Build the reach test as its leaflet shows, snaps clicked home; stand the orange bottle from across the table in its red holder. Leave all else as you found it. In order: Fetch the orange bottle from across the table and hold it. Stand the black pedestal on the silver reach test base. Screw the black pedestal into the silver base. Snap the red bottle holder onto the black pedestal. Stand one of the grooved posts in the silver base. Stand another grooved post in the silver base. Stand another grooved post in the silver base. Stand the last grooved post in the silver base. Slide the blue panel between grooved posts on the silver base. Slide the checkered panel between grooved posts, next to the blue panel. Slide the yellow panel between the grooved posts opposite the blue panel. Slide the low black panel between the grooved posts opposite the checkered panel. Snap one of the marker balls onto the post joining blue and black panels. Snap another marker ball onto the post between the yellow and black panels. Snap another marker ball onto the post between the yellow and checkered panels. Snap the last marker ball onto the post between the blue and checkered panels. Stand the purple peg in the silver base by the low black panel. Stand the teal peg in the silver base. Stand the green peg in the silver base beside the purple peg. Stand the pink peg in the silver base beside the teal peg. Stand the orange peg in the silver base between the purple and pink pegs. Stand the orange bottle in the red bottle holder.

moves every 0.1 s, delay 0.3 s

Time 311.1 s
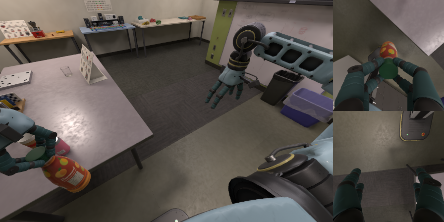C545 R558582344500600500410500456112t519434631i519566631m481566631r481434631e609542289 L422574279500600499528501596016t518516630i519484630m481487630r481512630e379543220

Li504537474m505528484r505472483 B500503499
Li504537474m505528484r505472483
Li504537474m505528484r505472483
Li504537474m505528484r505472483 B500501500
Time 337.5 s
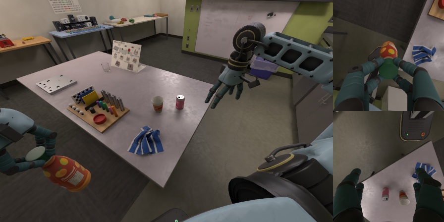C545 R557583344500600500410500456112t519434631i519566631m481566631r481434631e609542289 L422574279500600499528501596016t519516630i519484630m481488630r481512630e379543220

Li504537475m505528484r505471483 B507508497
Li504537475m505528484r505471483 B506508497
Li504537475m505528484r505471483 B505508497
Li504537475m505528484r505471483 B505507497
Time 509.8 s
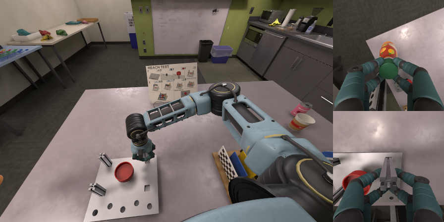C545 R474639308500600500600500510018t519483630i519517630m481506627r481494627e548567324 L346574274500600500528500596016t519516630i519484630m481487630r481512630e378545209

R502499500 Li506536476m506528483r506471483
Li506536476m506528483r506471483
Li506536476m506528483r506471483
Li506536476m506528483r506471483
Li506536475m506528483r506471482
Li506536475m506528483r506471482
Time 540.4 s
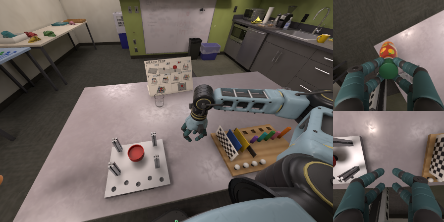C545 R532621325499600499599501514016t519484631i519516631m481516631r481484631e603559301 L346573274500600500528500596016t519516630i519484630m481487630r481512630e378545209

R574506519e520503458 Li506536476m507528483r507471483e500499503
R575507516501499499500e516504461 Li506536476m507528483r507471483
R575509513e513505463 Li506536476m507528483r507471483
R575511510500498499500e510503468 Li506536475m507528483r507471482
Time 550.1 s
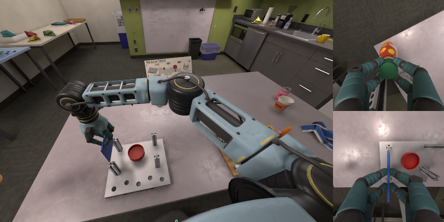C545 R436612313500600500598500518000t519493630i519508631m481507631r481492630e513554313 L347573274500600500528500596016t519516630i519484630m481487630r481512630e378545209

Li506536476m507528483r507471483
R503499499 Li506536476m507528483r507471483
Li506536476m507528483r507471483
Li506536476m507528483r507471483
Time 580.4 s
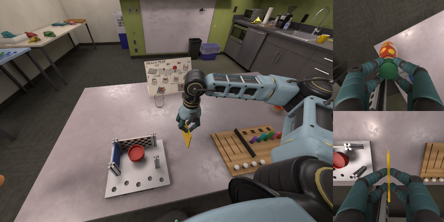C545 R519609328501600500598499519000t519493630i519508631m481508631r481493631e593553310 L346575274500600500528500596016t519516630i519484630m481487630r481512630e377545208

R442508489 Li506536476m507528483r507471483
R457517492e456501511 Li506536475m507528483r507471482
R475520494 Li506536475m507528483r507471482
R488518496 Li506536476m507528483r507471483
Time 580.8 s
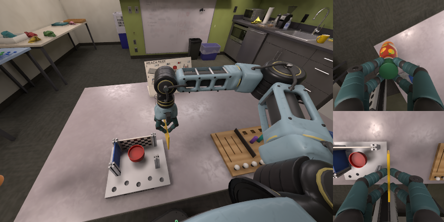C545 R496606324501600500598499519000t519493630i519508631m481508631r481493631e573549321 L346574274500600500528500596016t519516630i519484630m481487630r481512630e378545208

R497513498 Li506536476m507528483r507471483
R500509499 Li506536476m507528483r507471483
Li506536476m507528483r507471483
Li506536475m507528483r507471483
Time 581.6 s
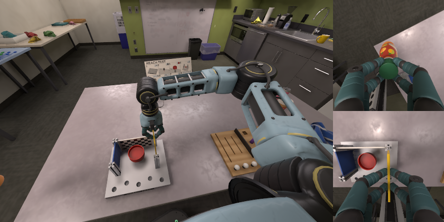C545 R485613322500600500598500519000t519493630i519508631m481508631r481493631e562550323 L346575274500600500528500596016t519516630i519484630m481487630r481512630e378545208

Li506536475m507528483r507471482
Li506536475m507528483r507471482
Li506536476m507528483r507471483
R503499499 Li506536476m507528483r507471483
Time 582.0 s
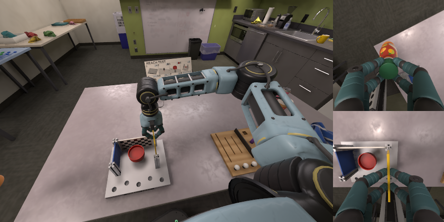C545 R485614322500600500598500519000t519493630i519508631m481508631r481493631e562550324 L346575274500600500528500596016t519516630i519484630m481487630r481512630e378545208

Li506536476m507528483r507471483
Li506536476m507528483r507471483
Li506536476m507528483r507471483
Li506536475m507528483r507471482
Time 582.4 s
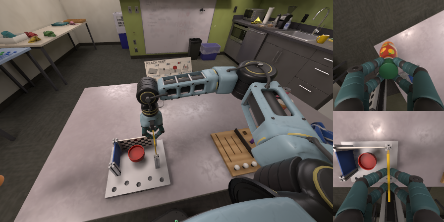C545 R485613322500600500598500519000t519493630i519508631m481508631r481493631e562550323 L346575274500600500528500596016t519516630i519484630m481487630r481512630e378545208

Li506536475m507528483r507471482
Li506536476m507528483r507471483
R501500501500501500500 Li506536476m507528483r507471483
R500500502500501499500 Li506536476m507528483r507471483
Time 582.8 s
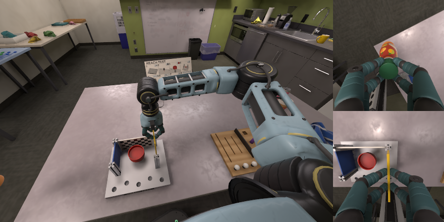C545 R485613322500600500598500519000t519493630i519508631m481508631r481493631e562550323 L346575274500600500528500596016t519516630i519484630m481487630r481512630e378545208

R500502502 Li506536476m507528483r507471483
R501503500501501499500 Li506536475m507528483r507471483
R501504500 Li506536475m507528483r507471483
R502505499 Li506536476m507528483r507471483
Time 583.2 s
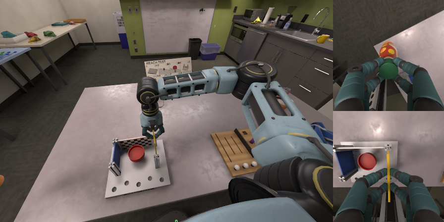C545 R485614322500600500598500518000t519493630i519508631m481508631r481493631e562550324 L346575274500600500528500596016t519516630i519484630m481487630r481512630e378545208

R502506499500500500500 Li506536476m507528483r507471483
R502506499 Li506536476m507528483r507471483
R502506499 Li506536475m507528483r507471482
R502505500 Li506536475m507528483r507471482
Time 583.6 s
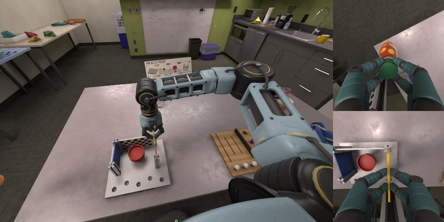C545 R485615323501600501599499517000t519493630i519508631m481508631r481493631e561551324 L346575274500600500528500596016t519516630i519484630m481487630r481512630e378545208

R502505500 Li506536476m507528483r507471483
R502505500 Li506536476m507528483r507471483
R502504499 Li506536476m507528483r507471483
Li506536476m507528483r507471483
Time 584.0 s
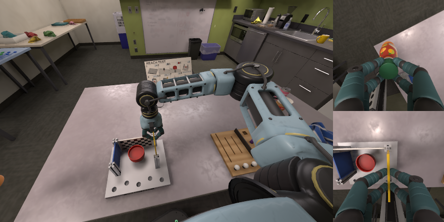C545 R485617323501600500598499517000t519493630i519508631m481508631r481493631e561552324 L346575274500600500528500596016t519516630i519484630m481487630r481512630e378545208

Li506536475m507528483r507471483
Li506536475m507528483r507471482
Li506536476m507528483r507471483
Li506536476m507528483r507471483
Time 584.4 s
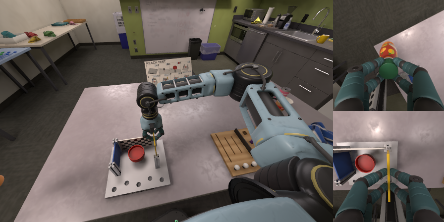C545 R485618323501600500598499517000t519493630i519508631m481508631r481493631e560552324 L346575274500600500528500596016t519516630i519484630m481487630r481512630e378545208

R502500500 Li506536476m507528483r507471483
R502506500 Li506536476m507528483r507471483
R502513500 Li506536475m507528483r507471482
R501524499 Li506536475m507528483r507471482
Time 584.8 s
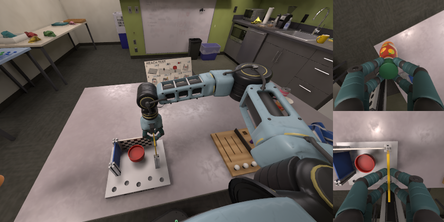C545 R485618323501600500598499517000t519493630i519508631m481508631r481493631e560552324 L346575274500600500528500596016t519516630i519484630m481487630r481512630e378545208

R501534499 Li506536476m507528483r507471483
R502541499 Li506536476m507528483r507471483
R502545499 Li506536476m507528483r507471483
R502543499 Li506536475m507528483r507471483
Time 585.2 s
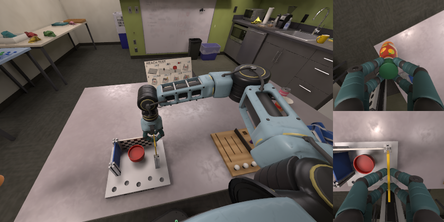C545 R485623323501600500598499517000t519493630i519508631m481508631r481493631e560555324 L346575274500600500528500596016t519516630i519484630m481487630r481512630e378545208

R502538499 Li506536476m507528483r507471483
R502529499t500513494m500477487 Li506536476m507528483r507471483
R502520499 Li506536476m507528483r507471483
R502511499 Li506536475m507528483r507471482
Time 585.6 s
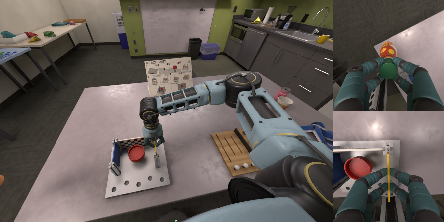C545 R485637323502600500598498517000t519493630i519508631m481508631r481493631e558561324 L346575274500600500528500596016t519516630i519484630m481487630r481512630e378545208

Li506536475m507528483r507471482
Li506536476m507528483r507471483
R501500500 Li506536476m507528483r507471483
Li506536476m507528483r507471483
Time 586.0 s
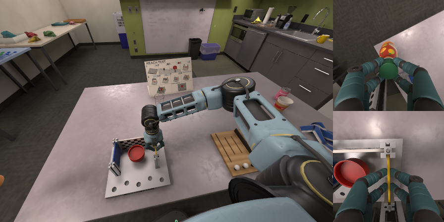C545 R485643323502600500598498517000t519493630i519508631m481508631r481493631e557563324 L346575274500600500528500596016t519516630i519484630m481487630r481512630e378545208

Li506536475m507528483r507471483
Rt500511495i500481489m500480489r500519489 Li506536475m507528483r507471483
Rt500505498i500492496m500491496r500508496 Li506536476m507528483r507471483
Rt500499500i500501500m500501500r500499500 Li506536476m507528483r507471483
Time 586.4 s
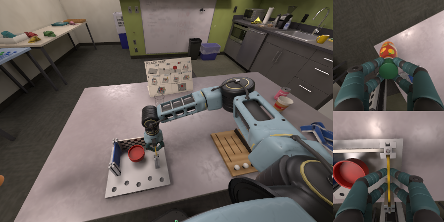C545 R485643323501600500598499517000t519493630i519508631m481508631r481493631e557564324 L346575274500600500528500596016t519516630i519484630m481487630r481512630e378545208

R502498499t500497500i500503500m500503500r500497500 Li506536476m507528483r507471483
R502497499t500495500i500504500m500504500r500496500 Li506536476m507528483r507471483
R502491499500500501500t500493500i500506500m500506500r500492500 Li506536475m507528483r507471482
R502484500t500495500 Li506536475m507528483r507471482
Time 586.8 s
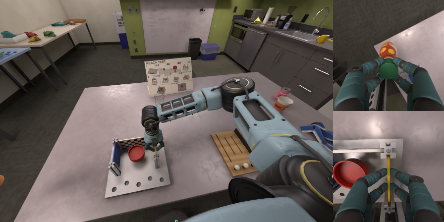C545 R485643323501600500598499517003t519491631i519510631m481510631r481492631e557564324 L346575274500600500528500596016t519516630i519484630m481487630r481512630e378545208

R510476502i500503500m500503500r500496500 Li506536476m507528483r507471483
R522470505500500501500e524483498 Li506536476m507528483r507471483
R539472508 Li506536476m507528483r507471483
R554478513 Li506536476m507528483r507471483
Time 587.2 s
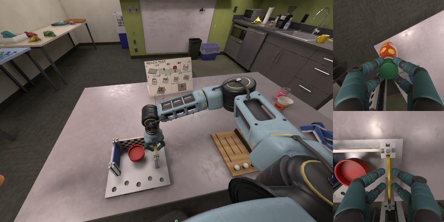C545 R485641323501600500598499517014t519485631i519515631m481515631r481485631e558563324 L346575274500600500528500596016t519516630i519484630m481487630r481512630e378545208

R566487515 Li506536476m507528483r507471483
R572494517 Li506536475m507528483r507471483
R574498517 Li506536475m507528483r507471482
R574501517 Li506536476m507528483r507471483
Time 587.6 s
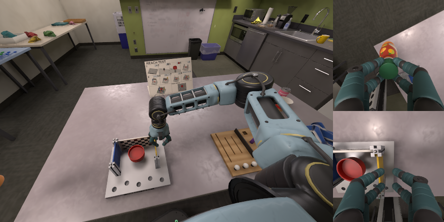C545 R494633325500600501598500517015t519484631i519516631m481516631r481484631e569558323 L346575274500600500528500596016t519516630i519484630m481487630r481512630e378545208

R575504517 Li506536476m507528483r507471483
R575505517 Li506536476m507528483r507471483
R575506517 Li506536476m507528483r507471483
R575506517 Li506536475m507528483r507471482
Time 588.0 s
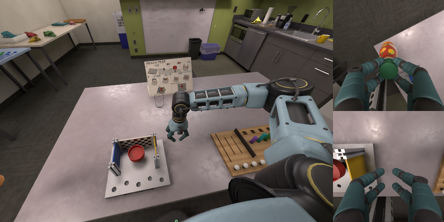C545 R517632332499600500598501517015t519484631i519516631m481516631r481484631e593558311 L346575274500600500528500596016t519516630i519484630m481487630r481512630e377545208

R575506518 Li506536475m507528483r507471482
R575506518 Li506536476m507528483r507471483
R575506518 Li506536476m507528483r507471483
R575506517 Li506536476m507528483r507471483
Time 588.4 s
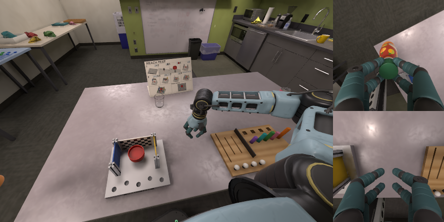C545 R540633337499600500598501517015t519484631i519516631m481516631r481484631e606560298 L346575274500600500528500596016t519516630i519484630m481487630r481512630e377545208

R575506517 Li506536475m507528483r507471483
R575506517e511503475 Li506536475m507528483r507471483
R574506517e508503480 Li506536476m507528483r507471483
R574507517e505505486 Li506536476m507528483r507471483
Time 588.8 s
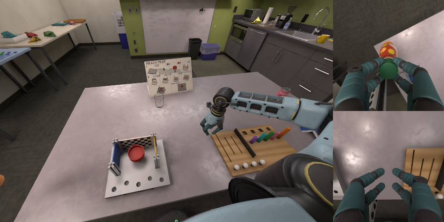C545 R562635343499600500598501517015t519484631i519516631m481516631r481484631e613561287 L346575274500600500528500596016t519516630i519484630m481487630r481512630e377545208

R573509517 Li506536476m507528483r507471483
R573511517 Li506536475m507528483r507471482
R571515517 Li506536475m507528483r507471482
R568519516500499499500 Li506536476m507528483r507471483
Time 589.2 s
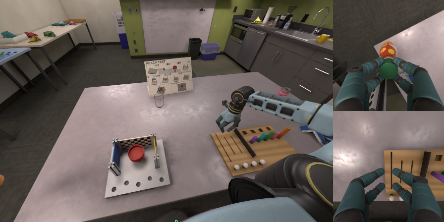C545 R582637348499600500598501517015t519484631i519516631m481516631r481484631e615561282 L346574274500600500528500596016t519516630i519484630m481487630r481512630e377545209

R557524514 Li506536476m507528483r507471483
R544528511 Li506536476m507528483r507471483
R528528506 Li506536476m507528483r507471483
R515524503 Li506536476m507528483r507471483
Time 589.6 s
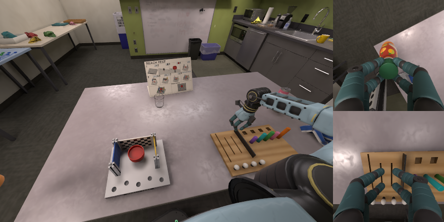C545 R603642354499600499598501517015t519484631i519516631m481516631r481484631e614562282 L346575274500600500528500596016t519516630i519484630m481487630r481512630e377545209

R506517501 Li506536475m507528483r507471483
R502511500 Li506536475m507528483r507471482
Li506536476m507528483r507471483
R500503499 Li506536476m507528483r507471483
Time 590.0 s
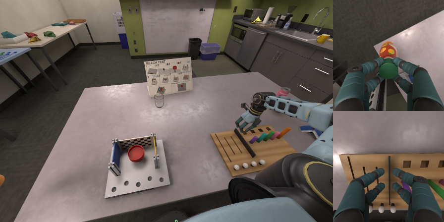C545 R614651356499600499598501518015t519484631i519516631m481516631r481484631e611562288 L346575274500600500528500596016t519516630i519484630m481487630r481512630e377545208

R500501499 Li506536476m507528483r507471483
Li506536476m507528483r507471483
Li506536475m507528483r507471482
Li506536475m507528483r507471482
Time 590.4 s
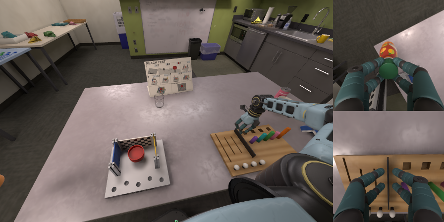C545 R615653357500600500598500518015t519484631i519516631m481516631r481484631e611562289 L346575274500600500528500596016t519516630i519484630m481487630r481512630e377545208

Li506536476m507528483r507471483
Li506536476m507528483r507471483
Li506536476m507528483r507471483
R499500499 Li506536475m507528483r507471483
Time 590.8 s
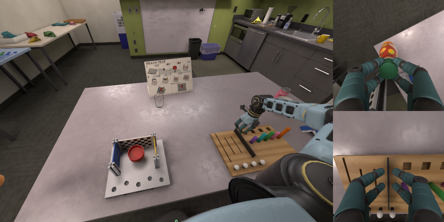C545 R615653357500600500598500518015t519484631i519516631m481516631r481484631e611562289 L346575274500600500528500596016t519516630i519484630m481487630r481512630e377545208

Li506536475m507528483r507471483
Li506536476m507528483r507471483
Li506536476m507528483r507471483
Li506536476m507528483r507471483
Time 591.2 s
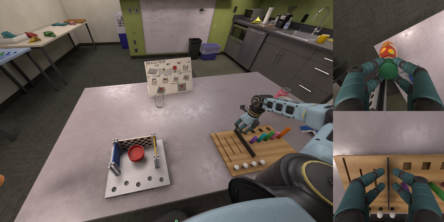C545 R614653357500600500598500518015t519484631i519516631m481516631r481484631e611562289 L346575274500600500528500596016t519516630i519484630m481487630r481512630e377545208

Li506536475m507528483r507471482
Li506536475m507528483r507471482
R501502499 Li506536476m507528483r507471483
R501508499501500500500 Li506536476m507528483r507471483
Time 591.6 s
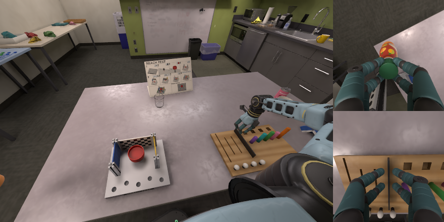C545 R614653357500600500598500518015t519484631i519516631m481516631r481484631e611562289 L346575274500600500528500596016t519516630i519484630m481487630r481512630e377545208

R501514499 Li506536476m507528483r507471483
R501519500 Li506536476m507528483r507471483
R501520500 Li506536476m507528483r507471483
R500517499 Li506536475m507528483r507471483
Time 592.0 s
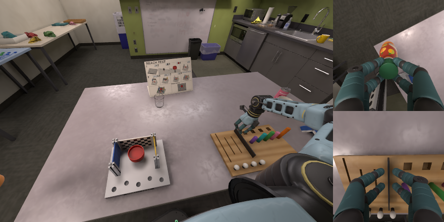C545 R614654357500600500598500518015t519484631i519516631m481516631r481484631e611562289 L346575274500600500528500596016t519516630i519484630m481487630r481512630e377545208

R500512499 Li506536475m507528483r507471482
Li506536476m507528483r507471483
Li506536476m507528483r507471483
R501501499 Li506536476m507528483r507471483
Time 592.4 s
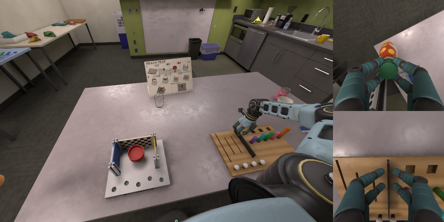C545 R614660357500600500598500518015t519484631i519516631m481516631r481484631e609563292 L346575274500600500528500596016t519516630i519484630m481487630r481512630e377545208

Li506536476m507528483r507471483
Li506536475m507528483r507471482
Li506536475m507528483r507471482
Rt500504500i500495500m500495500r500505500 Li506536476m507528483r507471483
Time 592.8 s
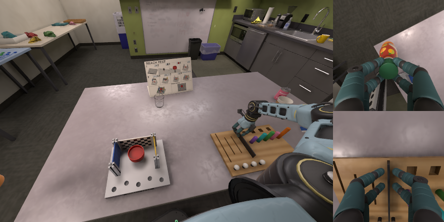C545 R614661357500600500598500518015t519484631i519516631m481516631r481484631e608563293 L346575274500600500528500596016t519516630i519484630m481487630r481512630e377545208

Li506536476m507528483r507471483
Rt500504500i500495500r500506500 Li506536476m507528483r507471483
Rt500504500i500495500m500495500r500506500 Li506536475m507528483r507471483
Rt500504500i500495500m500495500r500506500 Li506536475m507528483r507471483
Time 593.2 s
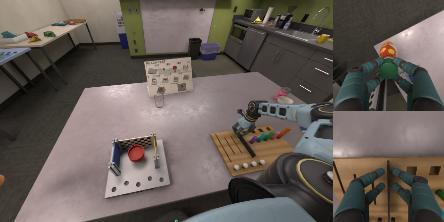C545 R614662357500600500598500518011t519486631i519514631m481514631r481486631e608563293 L346575274500600500528500596016t519516630i519484630m481487630r481512630e377545208

Rt500504500i500495500m500495500r500506500 Li506536476m507528483r507471483
Rt500501500i500497499m500498499r500504498 Li506536476m507528483r507471483
Rt500506497i500488494m500489494r500513493 Li506536476m507528483r507471483
Rt500512494i500480489m500480489r500521488 Li506536475m507528483r507471482
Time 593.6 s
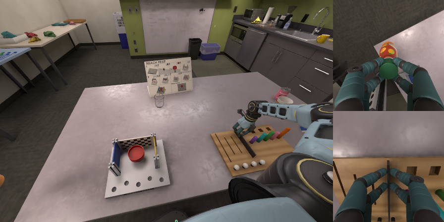C545 R614661357500600500598500518003t519491631i519509632m481510631r481491632e608563293 L346575274500600500528500596016t519516630i519484630m481487630r481512630e377545208

Rt500514492i500476486m500477486r500524485 Li506536475m507528483r507471482
R500496499i500477487m500478487r500524486 Li506536476m507528483r507471483
R500487499 Li506536476m507528483r507471483
R497476498500499500500t500513494m500478488 Li506536476m507528483r507471483
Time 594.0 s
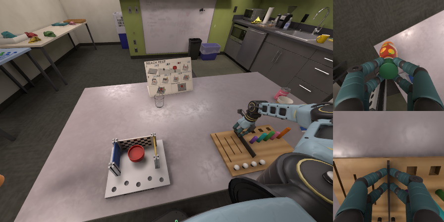C545 R614662357500600500598500518000t519492630i519508631m481508631r481492631e608563293 L346575274500600500528500596016t519516630i519484630m481487630r481512630e377545208

R489466495500497500500 Li506536476m507528483r507471483
R477461491500494500500 Li506536475m507528483r507471483
R461461485500489500500 Li506536475m507528483r507471483
R446464481500485500500 Li506536476m507528483r507471483
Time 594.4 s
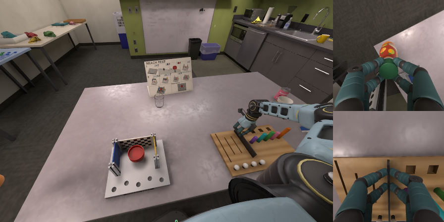C545 R614659357500600501598500518000t519492630i519508631m481508630r481493631e610563291 L346575274500600500528500596016t519516630i519484630m481487630r481512630e377545208

R436469477499483500500 Li506536476m507528483r507471483
R431474475499481500500 Li506536476m507528483r507471483
R429478474499480500500 Li506536475m507528483r507471482
R428481474499480501500e498501502 Li506536475m507528483r507471482
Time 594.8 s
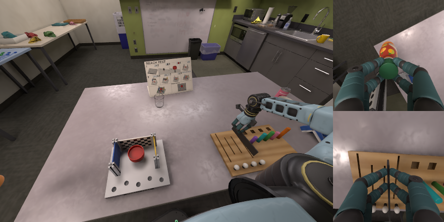C545 R602646353500600501596500529000t519492630i519507631m481508630r481493631e614561282 L346575274500600500528500596016t519516630i519484630m481487630r481512630e377545209

R427483473499480501500e497501509 Li506536476m507528483r507471483
R426484473499480501500e493502515 Li506536476m507528483r507471483
R426485473499480501500 Li506536476m507528483r507471483
R426485473499480501500 Li507536476m507528483r507471483
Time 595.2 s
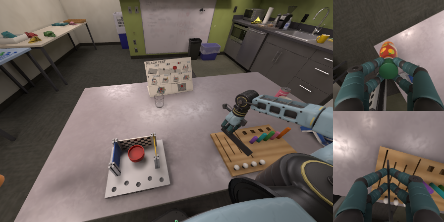C545 R583640346501600501589499546000t519492630i519507631m481508630r481493631e615560280 L346575274500600500528500596016t519516630i519484630m481487630r481512630e377545209

R426485473499479501500 Li507536475m507528483r507471483
R426485473499479501500 Li507536475m507528483r507471482
R427485473500479501500 Li507536476m507528483r507471483
R427485472500480501500 Li507536476m507528483r507471483
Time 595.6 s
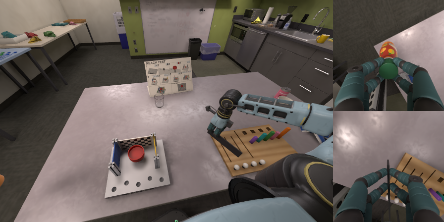C545 R561635339501600501577499563000t519492630i519507631m481508630r481493631e613561286 L346575274500600500528500596016t519516630i519484630m481487630r481512630e377545209

R427484472500480501500e460494549 Li507536476m507528483r507471483
R427484472499480501500e452493549 Li507536476m507528483r507471483
R427484473499480501500e444490548 Li507536475m507528483r507471483
R428485473499479500500 Li507536475m507528483r507471482
